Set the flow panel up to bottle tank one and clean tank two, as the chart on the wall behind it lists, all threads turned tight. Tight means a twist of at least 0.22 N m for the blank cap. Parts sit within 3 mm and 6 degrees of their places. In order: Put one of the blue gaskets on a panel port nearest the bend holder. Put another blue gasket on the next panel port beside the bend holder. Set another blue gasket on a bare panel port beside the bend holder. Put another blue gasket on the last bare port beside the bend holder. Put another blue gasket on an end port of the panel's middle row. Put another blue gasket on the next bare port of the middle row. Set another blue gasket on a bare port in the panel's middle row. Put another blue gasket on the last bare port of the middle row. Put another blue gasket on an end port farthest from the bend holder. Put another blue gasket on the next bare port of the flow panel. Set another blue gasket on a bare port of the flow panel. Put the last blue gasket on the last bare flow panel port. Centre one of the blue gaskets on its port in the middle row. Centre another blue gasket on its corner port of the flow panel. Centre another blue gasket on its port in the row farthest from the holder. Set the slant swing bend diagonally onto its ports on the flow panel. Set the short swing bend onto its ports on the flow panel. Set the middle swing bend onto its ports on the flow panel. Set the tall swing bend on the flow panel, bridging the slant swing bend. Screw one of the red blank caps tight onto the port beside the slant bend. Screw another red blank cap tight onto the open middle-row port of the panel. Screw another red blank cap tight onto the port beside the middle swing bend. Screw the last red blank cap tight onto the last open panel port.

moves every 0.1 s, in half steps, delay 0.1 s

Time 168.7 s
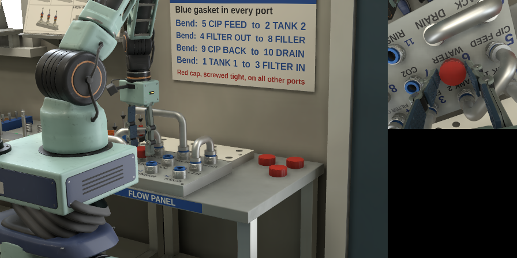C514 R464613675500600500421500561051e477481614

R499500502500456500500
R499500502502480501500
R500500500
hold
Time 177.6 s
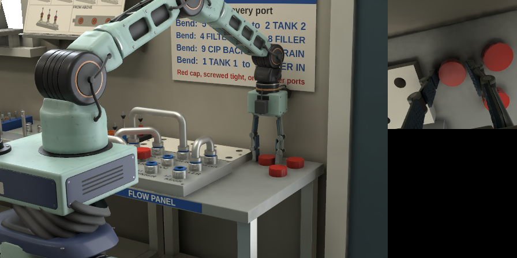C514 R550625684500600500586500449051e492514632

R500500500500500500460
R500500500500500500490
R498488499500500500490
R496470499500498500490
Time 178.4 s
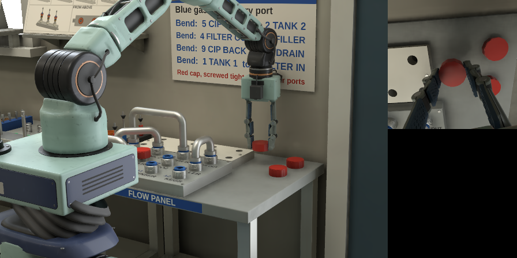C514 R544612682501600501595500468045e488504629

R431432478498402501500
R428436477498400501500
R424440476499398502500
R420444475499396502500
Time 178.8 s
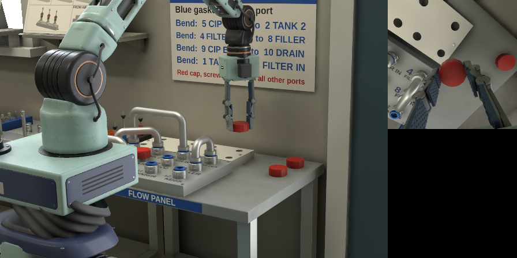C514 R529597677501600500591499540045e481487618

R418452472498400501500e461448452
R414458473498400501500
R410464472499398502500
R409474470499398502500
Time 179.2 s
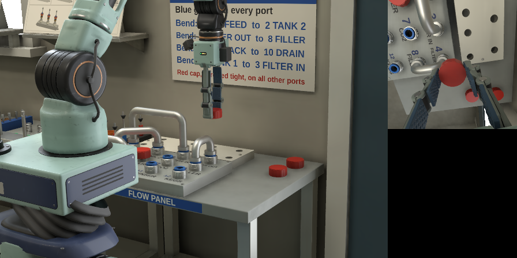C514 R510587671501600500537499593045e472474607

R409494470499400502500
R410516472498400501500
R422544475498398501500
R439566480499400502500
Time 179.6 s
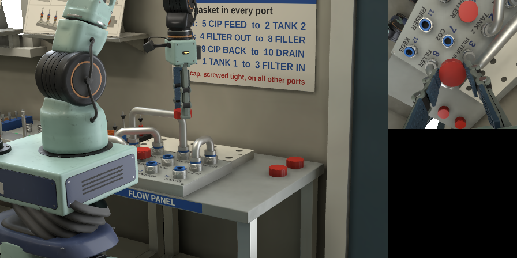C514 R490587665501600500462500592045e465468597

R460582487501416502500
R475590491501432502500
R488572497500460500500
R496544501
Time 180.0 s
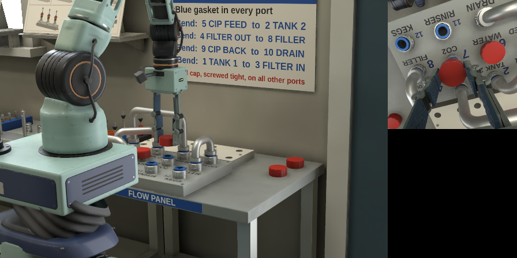C514 R482607663500600500416500554045e472473603

R498520499500498500500
R501506498
hold
hold
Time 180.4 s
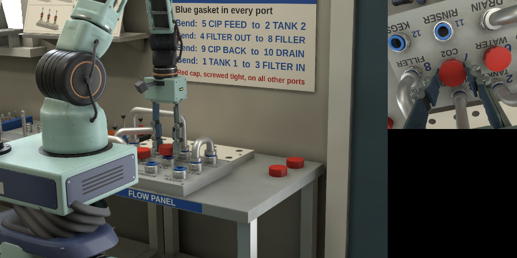C514 R482610662500600500415500553045e473474605

R500508500
R500514500
R500516500
R500514500
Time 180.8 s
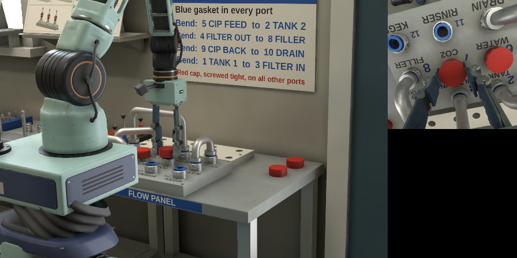C514 R482612662500600499415500553045e474475606

hold
R499504502502508501500
R499504502500546500500
R499504502500584500500
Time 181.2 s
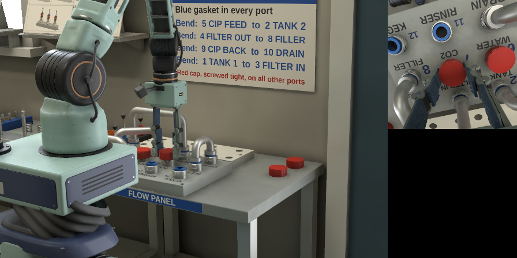C514 R482613662500600500419500559045e474475607

R500504500500602500500
R502504501500606500500
R502504501501608498500e464496519
R502504501499608498500
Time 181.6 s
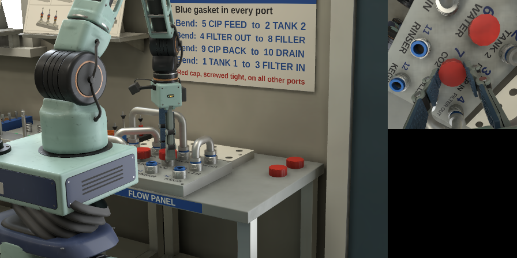C514 R482613662500600500481500598045e469474609

R502504501498608499500
R502504501500608500500
R502504499498608499500
R502504499498606499500
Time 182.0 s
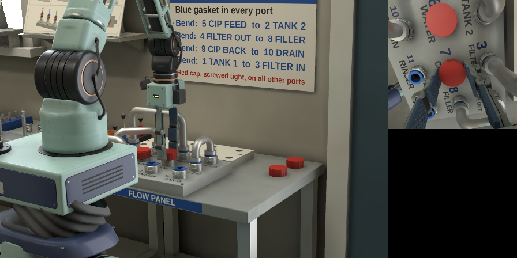C514 R482613663500600501566500575045e460473613

R502504499498606499500
R502504499498608499500
R501504498498608499500e464506519
R501504498498608499500
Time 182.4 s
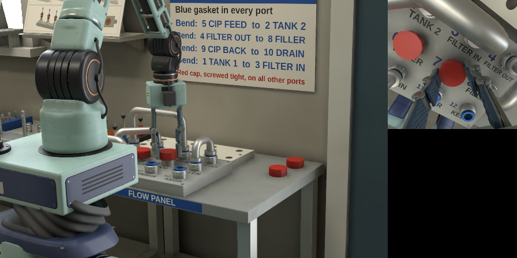C514 R482613663500600501599500515045e456474615

R501504498498606499500
R501504498498606499500
R501504498498606499500
R501504498498608501500
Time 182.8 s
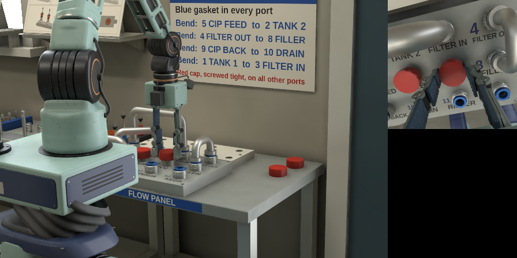C514 R482613663500600501573500432045e447475619

R501506498498608499500
R499506498498608499500
R499506498498606499500e461514521
R499506498498608499500
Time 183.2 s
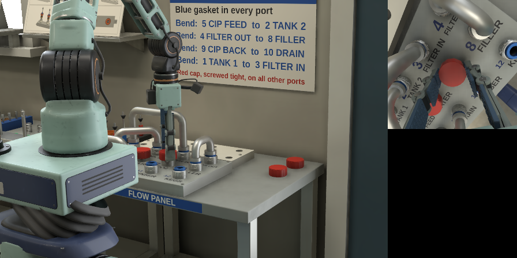C514 R482613663500600501512501401045e442476622

R499506498498606499500
R499506498498608499500
R498506499498608499500
R498506499498608499500
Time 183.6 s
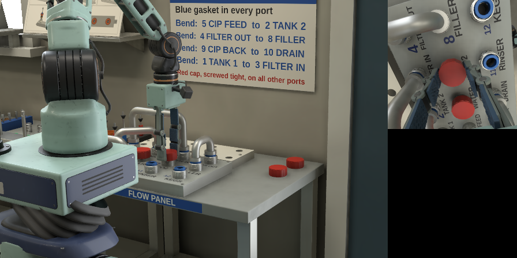C514 R482613663500600501437501422045e435479625

R498506499498606499500e458530526
R498506499498608499500
R500506500498608501500
R500506500498608501500
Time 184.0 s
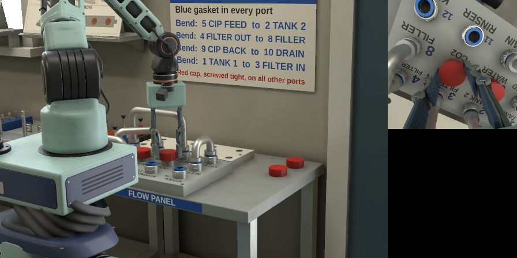C514 R482613663500600501400500491045e426484629

R500506500498608499500
R500506500498598499500
R500506500498560499500
R500506500500522500500
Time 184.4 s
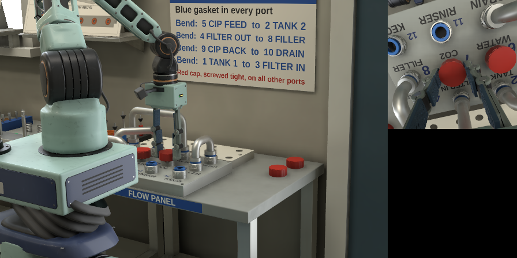C514 R482613663500600500420500560045e419489633

hold
hold
R502506501498500499510
hold
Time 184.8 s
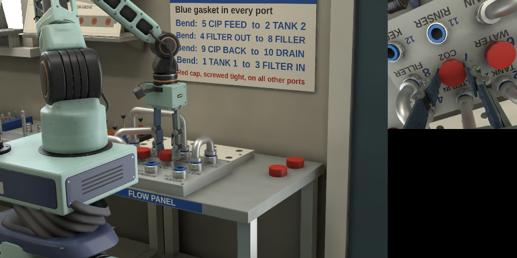C514 R482614663500600500423500563047e418490633

hold
hold
R498500499502494501500
R498498499502458501500e510490494
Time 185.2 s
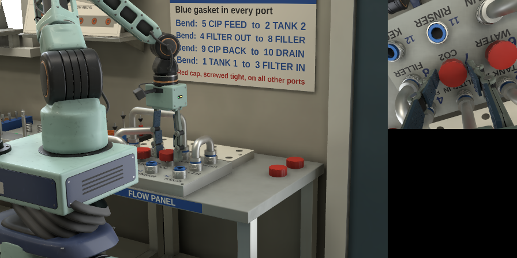C514 R482614663500600500422500563055e418491634

R500496500500418500500
R499496502499400502500
R501498502499398502500
R500498500500396500500
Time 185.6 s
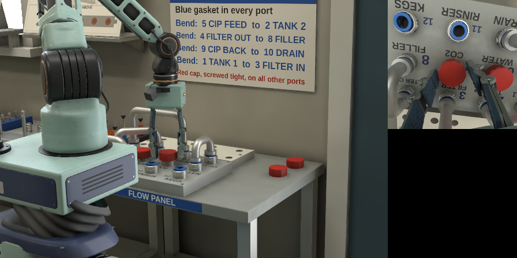C514 R482614663500600500400500508055e422487632

R500498500502396501500
R501500498502398501500
R501500498500400500500
R500500500499398502500
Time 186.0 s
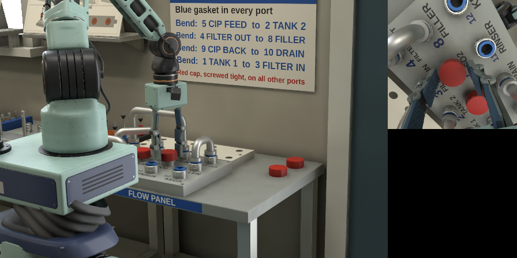C514 R482613662500600500431500428055e432480626

R499500502499396502500e531488485
R502500501500398500500
R500500500500400500500
R500500500501398502500
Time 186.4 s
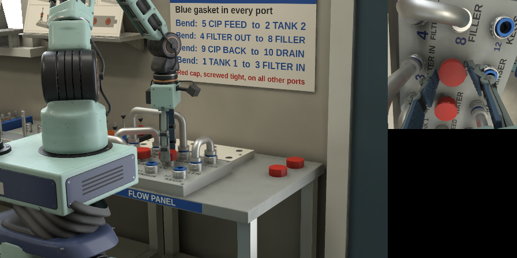C514 R482613663500600500493500400055e437478624

R500500500501398502500
R501498498500396500500
R500498500500396500500
R500500500499396502500
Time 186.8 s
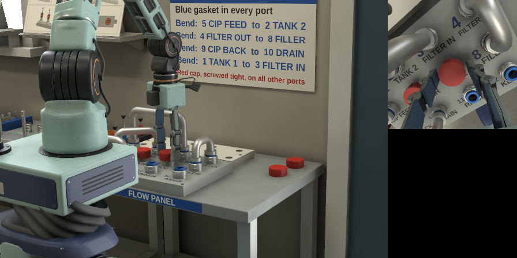C514 R482613662500600500573500431055e447475619

R500500500499398502500e525496490
R500500500500400500500
R500500500502398501500
R500500500502398501500
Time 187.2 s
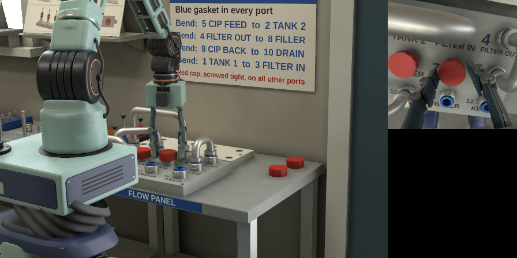C514 R482613663500600500600500493055e451474617

R500500500500396500500
R498500501500396500500
R499500502499398502500
R500500500499398502500
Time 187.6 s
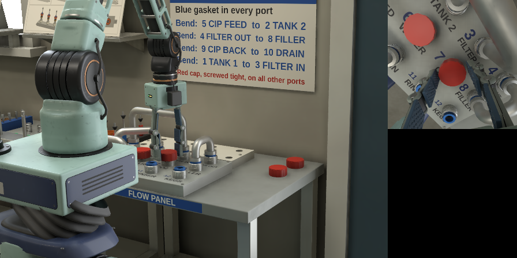C514 R482613663500600500576500566055e458474614

R500500500500398500500
R500500500502398501500e521500489
R498500499502398501500
R498500499500396500500
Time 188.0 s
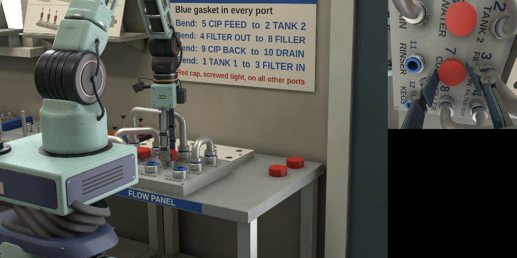C514 R482613663500600500507500600055e464474612

R500500500500398500500
R500500500499398502500
R500502500499402502500
R500500500500428500500
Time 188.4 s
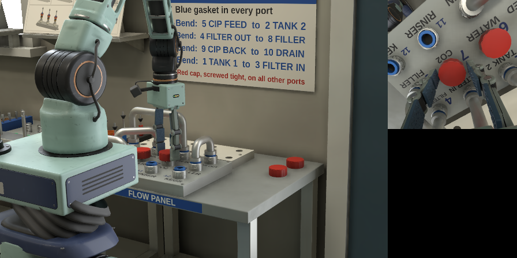C514 R482613663500600500428500569055e472475608

R500500500500458500500
R500500500500480500500
hold
hold
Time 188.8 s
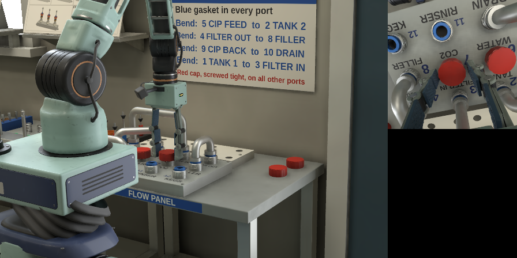C514 R482613663500600500415500553055e474476607

R498500499502502501460
R500500500502500501460
R500500500500500500460
R499500502500500500460
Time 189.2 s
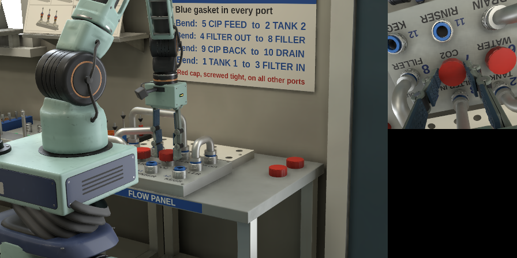C514 R482613662500600500415500553046e474475607

R499500502500508500490
R499500502500546500490
R499500502500584500490
R500500500500602500500
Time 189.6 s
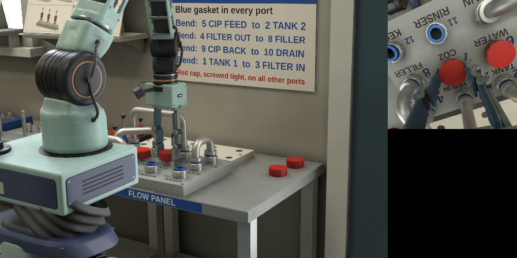C514 R482613662500600500431500572046e473475608

R500500500498604499500
R500500500498606499500e464496517
R500500500498606499500
R500500500498606499500
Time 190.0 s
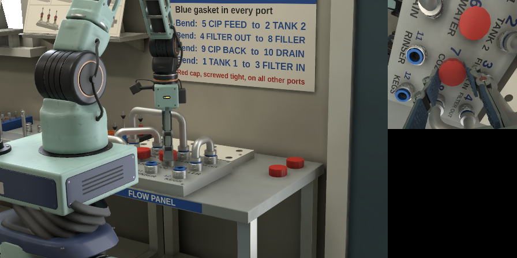C514 R482613663500600500512500599045e464474611

R500500500498606499500
R500500500498604499500
R500500500498606499500
R500500500498604499500
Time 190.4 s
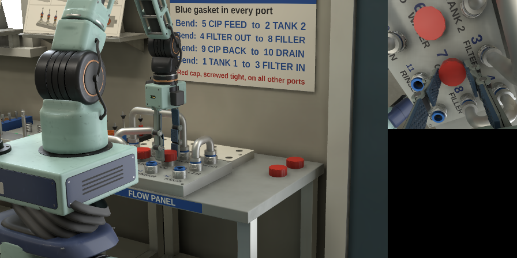C514 R482614663500600501574499568045e460474613

R501500498498606499500
R501500498498606499500e466504518
R501500498498606501500
R501500498498606499500
